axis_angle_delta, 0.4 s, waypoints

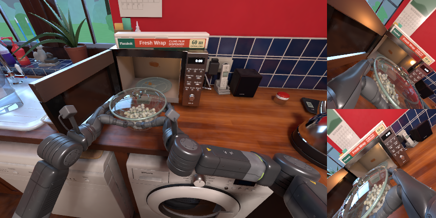R 503 47 1068, 57 79 -23, 81 -58 1, 96, tips 15 -20 118, 19 123 114, 3 119 118, -12 114 117, -28 111 97. L 506 140 1069, 49 -84 -23, -86 -50 -1, 96, tips 14 18 119, 19 -122 114, 3 -117 118, -13 -113 118, -28 -110 98. Base. Head 0 34. Camera 108 1 1389, 80 0 -61, 0 -100 0

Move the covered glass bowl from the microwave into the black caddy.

right position: -0.2 0.2 0.3; rotation: 0.00 -0.82 0.58 0.8; thumb: 0.1 0.3 0.1; index: 0.2 -0.5 0.3; middle: 0.1 -0.3 0.1; little: 0.0 0.1 0.0
left position: -0.2 -0.2 0.3; rotation: 0.13 -0.91 -0.40 0.7; thumb: 0.2 -0.3 0.1; index: 0.3 0.4 0.3; middle: 0.1 0.3 0.2; ring: 0.0 -0.1 0.0; little: 0.0 0.0 0.0
base: -7.6 -0.1 0.9
head: -0.1 0.0
